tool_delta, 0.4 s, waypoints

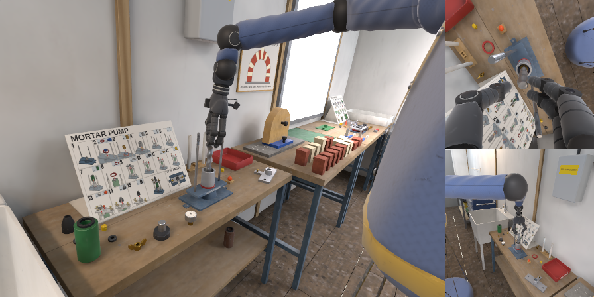R -19 283 910, -11 99 4, 32 8 -95, 31, tips 0 -28 177, 15 26 178, -15 26 178. Base. Camera 528, 3 33 94, 100 -9 0

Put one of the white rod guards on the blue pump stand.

R495485400501497501501t500500500i500501500m500500500 B500500500
